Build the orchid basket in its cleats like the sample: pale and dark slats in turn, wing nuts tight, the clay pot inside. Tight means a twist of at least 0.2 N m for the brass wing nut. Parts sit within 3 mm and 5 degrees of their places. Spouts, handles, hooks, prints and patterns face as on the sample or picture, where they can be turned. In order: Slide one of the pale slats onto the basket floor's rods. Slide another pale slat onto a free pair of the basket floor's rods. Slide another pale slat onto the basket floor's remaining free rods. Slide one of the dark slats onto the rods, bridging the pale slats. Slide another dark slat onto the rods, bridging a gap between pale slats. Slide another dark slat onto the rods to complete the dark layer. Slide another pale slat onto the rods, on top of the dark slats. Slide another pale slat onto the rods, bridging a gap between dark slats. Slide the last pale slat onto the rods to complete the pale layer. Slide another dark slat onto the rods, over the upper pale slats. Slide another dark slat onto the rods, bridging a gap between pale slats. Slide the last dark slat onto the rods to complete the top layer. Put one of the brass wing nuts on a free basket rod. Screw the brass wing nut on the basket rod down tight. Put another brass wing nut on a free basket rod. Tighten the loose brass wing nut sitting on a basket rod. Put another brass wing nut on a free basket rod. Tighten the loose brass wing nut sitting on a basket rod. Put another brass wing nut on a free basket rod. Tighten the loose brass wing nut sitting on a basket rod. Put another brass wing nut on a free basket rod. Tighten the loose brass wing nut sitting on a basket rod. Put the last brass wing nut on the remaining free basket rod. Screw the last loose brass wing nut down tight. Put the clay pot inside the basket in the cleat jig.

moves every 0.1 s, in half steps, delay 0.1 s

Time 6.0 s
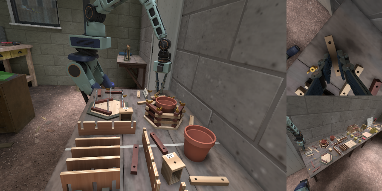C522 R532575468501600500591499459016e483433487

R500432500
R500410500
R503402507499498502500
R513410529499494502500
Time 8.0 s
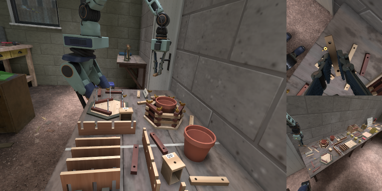C522 R524545467502600500587498451016e465413489

B499494490
B498487480
B497480469
B496473459
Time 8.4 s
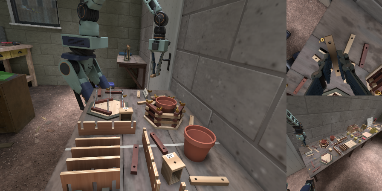C522 R520544457501600499585499448016e462413484

B494470453
B493467448
B493467447
B493467447
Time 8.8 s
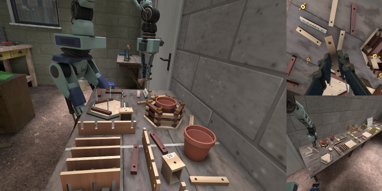C522 R501545423501600499575499434016e446413458

B493469450
B494471455
B495475461
B497481469
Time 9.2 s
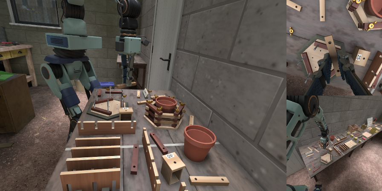C522 R482545400501600499567499425016e434413443

B498488480
B499495491
hold
hold
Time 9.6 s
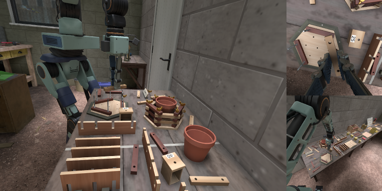C522 R474545392501600499563499422016e427413435

hold
hold
R500506500
R500512500
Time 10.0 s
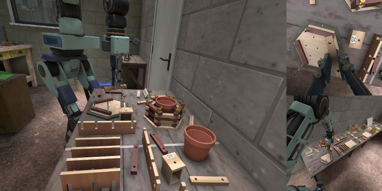C522 R474545392501600499563499422016e427413435

R500516500
R500512500
R500508500
hold
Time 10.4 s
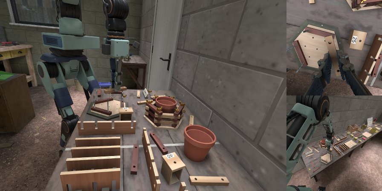C522 R474547392501600499563499422016e428415434

hold
R500500500
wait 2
R500508500
R499516502502500501500
R498522503
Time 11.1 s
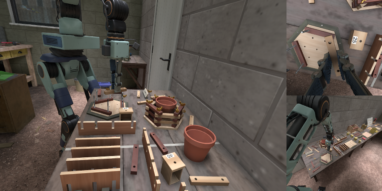C522 R474549392501600499563499422016e428415434

R498524503
R499520502
R500512500
R500510500
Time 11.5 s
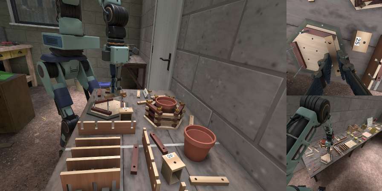C522 R474554392500600500563500422016e430418432

R500510500
R500508500
R500506500
hold
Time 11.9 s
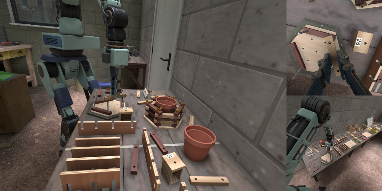C522 R474555392500600500563500422016e430419432

hold
hold
R500510500
R500524500
R500534500
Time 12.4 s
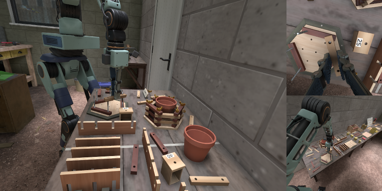C522 R474557392500600500563500422016e430420431

R500536500
R500536500
R500536500
R502528501
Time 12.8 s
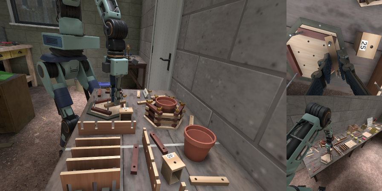C522 R474565392500600500563500422016e432425429

R502522501
R500514500
R500510500
hold
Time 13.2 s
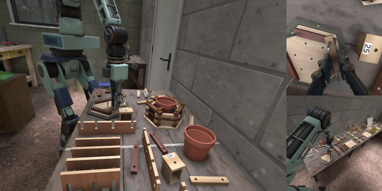C522 R474569392500600500563500422016e434429428

hold
hold
R500500500500500500514
hold
hold
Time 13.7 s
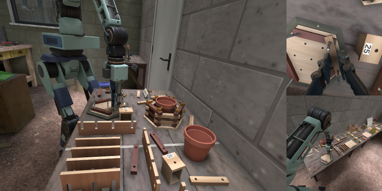C522 R474570392500600500563499422021e434429428

hold
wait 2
R500490500
R500476500
R500454500
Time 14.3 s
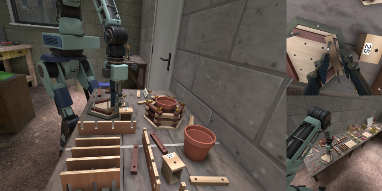C522 R474569392500600500563500422030e434429428

R501438503
R506420506
R514414516500502500500
R536434537500504500500
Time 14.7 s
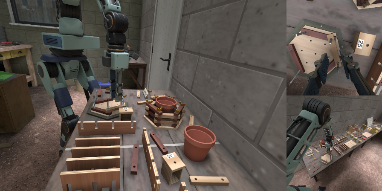C522 R475556393501600500563499422030e430420432

R559460560502506501500
R572480573502508501500
R572492573500510500500
R574498574500510500500
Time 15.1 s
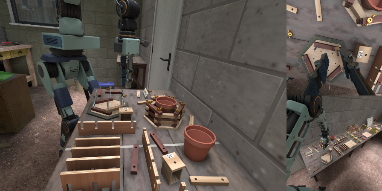C522 R486545404501600500559499419030e434413441

R574500574502510501500
R573500576502510501500
R572500573500510500500
R572502573501510498500
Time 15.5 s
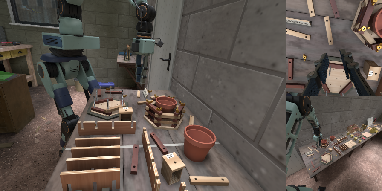C522 R502545421500600500553500415030e444415450

R572504573501510498500
R569510571500510500500
R571520572500510500500
R563542562500508500500
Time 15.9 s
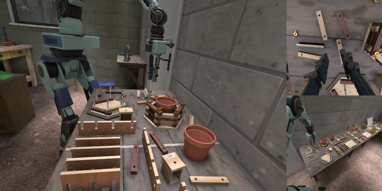C522 R519546439500600500546500411030e456422461

R553558554501506498500
R534568533
R513566513
R502552501
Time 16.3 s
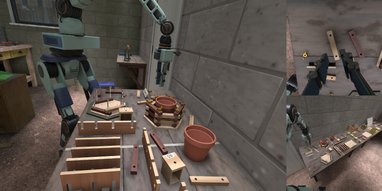C522 R528557448500600500542500409030e463431464

R498532499
R498514499
hold
hold
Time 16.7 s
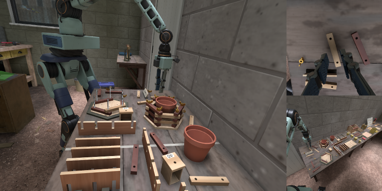C522 R529565448501600500542500409030e465436464

hold
R500510500
R500522500
R502532501
R502534501
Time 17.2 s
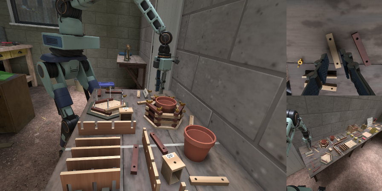C522 R529567448501600501542500409030e465438463

R500530500
R500522500
R500516500
R500510500
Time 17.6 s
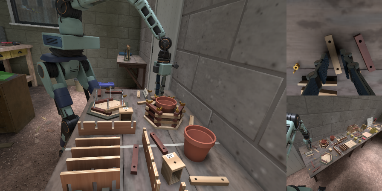C522 R529574448501600501542500409030e467443463

hold
hold
hold
R500500500500500500479
hold
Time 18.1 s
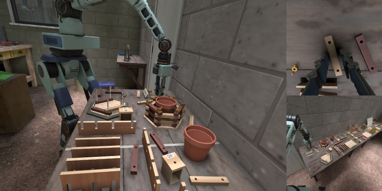C522 R529575448501600500542500409030e467443463

hold
hold
hold
hold
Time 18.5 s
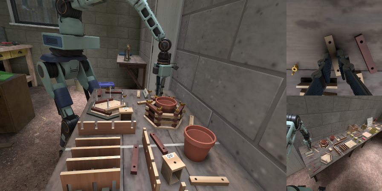C522 R529575448501600500542500409016e467443463

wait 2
R500488500
R500474500
R500452500
R500434500
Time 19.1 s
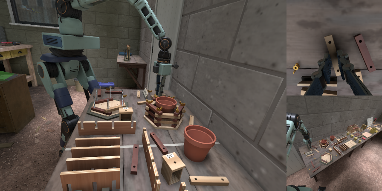C522 R529572448501600500542500409016e466441463

R497412498
R487404494499502502500
R464414482499512502500
R436436470500524500500e457428501
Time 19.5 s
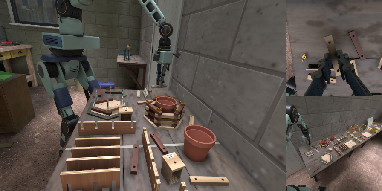C522 R528555448501600500542499409016e461428464

R418458458502532501500
R408474455501536503500
R406490451501538503500
R405496453502538501500
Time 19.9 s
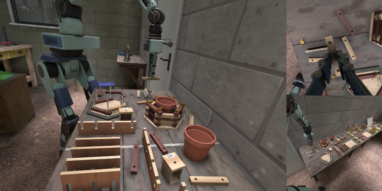C522 R511544440501600500521500402016e451414463

R403500452500538500500
R406502454499536502500
R406504454501536503500
R409508453501538503500
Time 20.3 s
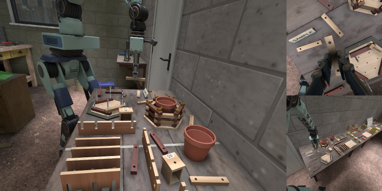C522 R491544429501600500493500400016e442406459

R418512458500534500500
R433518468500526500500
R457518478499518502500
R479518489499510502500
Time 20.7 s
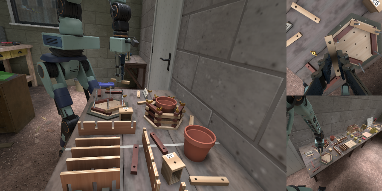C522 R473547420501600500468500405016e436404454

R495510497
R498506499500502500500
hold
hold
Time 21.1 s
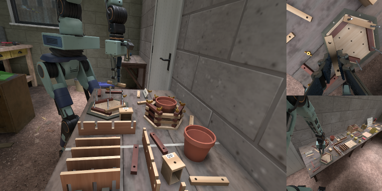C522 R470549419501600499464500407016e436405453

hold
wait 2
R500510500
R498520499
R500522500
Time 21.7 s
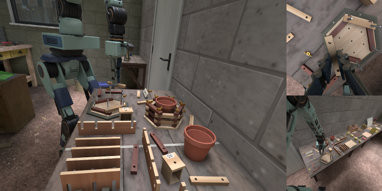C522 R470551419501600500464500407016e436406452

R500516500
R500512500
R500508500
R500506500
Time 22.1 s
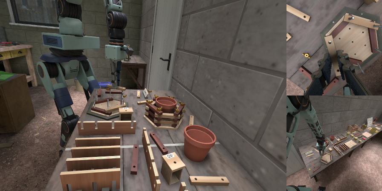C522 R470554419501600499464500407016e438408451

R500506500
R500504500
hold
hold
R500512500
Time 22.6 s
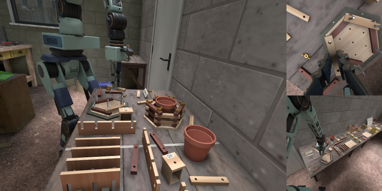C522 R470555419501600499464500407016e439409450

R500524500
R500532500
R500534500
R500536500
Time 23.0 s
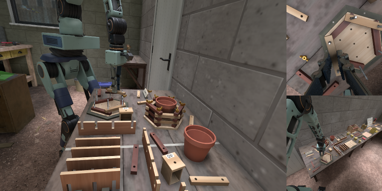C522 R470561419501600500464500407016e440412449

R500534500
R500528500
R500522500
R500516500
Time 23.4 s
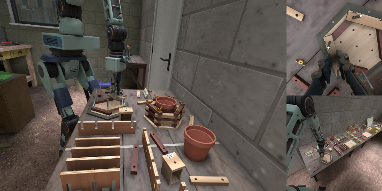C522 R470567418501600499464500407016e443417446

R500510500
hold
hold
hold
R500500500500500500514
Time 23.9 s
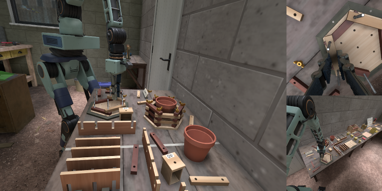C522 R470569418501600499464500407016e444419445

hold
hold
hold
hold
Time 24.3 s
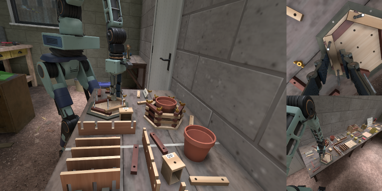C522 R470569418501600499464500407030e444419445

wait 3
R500490500
R500476500
R500456500
R502436501
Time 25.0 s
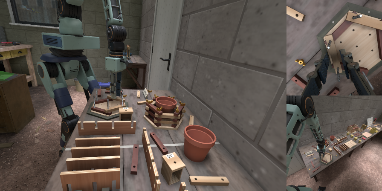C522 R470566419501600499464500407030e443417446

R506418506500506500500
R513412513502514501494
R529434525502528501500
R543464534499544502500
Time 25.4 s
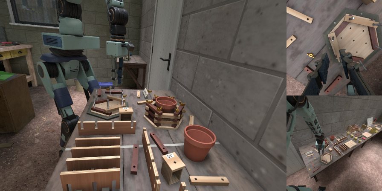C522 R472548420501600500457500410024e437406453

R547484538499550502500
R545492537502552501500
R542498535500552500500
R543500534500552500500
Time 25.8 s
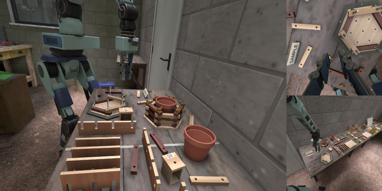C522 R483545429500600499424500436024e444405466

R540502534500552500500
R538506533501552498500
R538512533501550498500
R539520531500550500500
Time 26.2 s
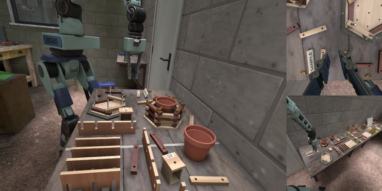C522 R491546436501600500406501465024e448407472

R538538530500548500500
R534556528500542500500
R522566518500526500500
R509568508
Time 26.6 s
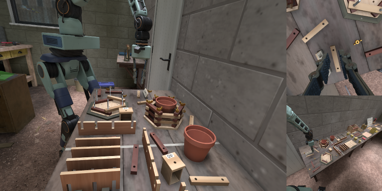C522 R499555442500600500400500497024e457414478

R502552501
R500530500
R500512500
R500504500
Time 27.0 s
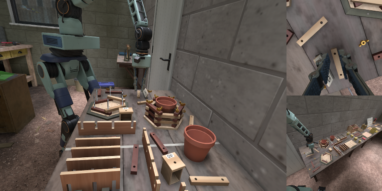C522 R499565443500600500400500499024e462422476

hold
hold
R500510500
R500522500
R500534500
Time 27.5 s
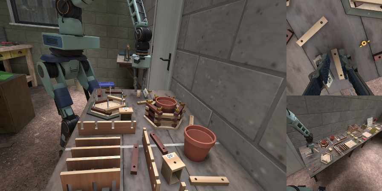C522 R499566443501600500400501499024e462424475

R500536500
R500532500
R500522500
R500514500
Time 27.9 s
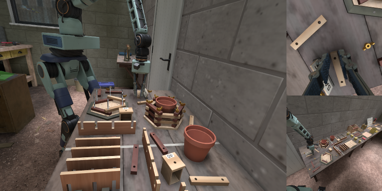C522 R499573443500600500400500498024e464428474

R500510500
hold
hold
hold
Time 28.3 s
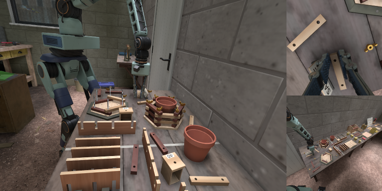C522 R499575443501600500400501498024e465430473

R501500498500500500485
hold
R500500500
hold
hold
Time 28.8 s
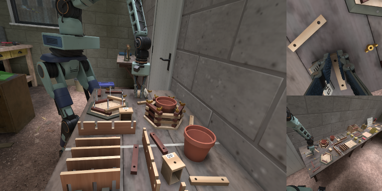C522 R499575443500600500400500498016e465430473

hold
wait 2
R500488500
R500474500
R500448500e486464522
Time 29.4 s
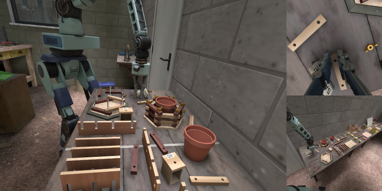C522 R499574443501600500400501498016e465429474

R498428499
R496408495
R487404487
R467416466500498500500
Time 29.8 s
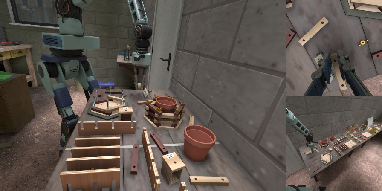C522 R499559442501600500400501498016e460419478

R446438443499496502500
R430462426502494501500
R426480421502494501500
R424492418500494500500
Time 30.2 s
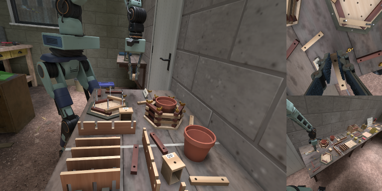C522 R489545432501600500400501496016e450408474

R424498418499494502500
R426502419499494502500
R426502419499494502500
R424502418500494500500
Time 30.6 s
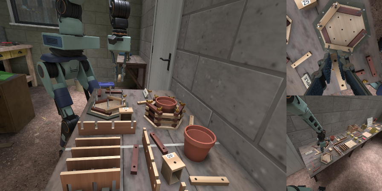C522 R472544414501600500400501491016e443406462

R425506420500494500500
R434514428499494502500
R448518444
R467518463497498501500
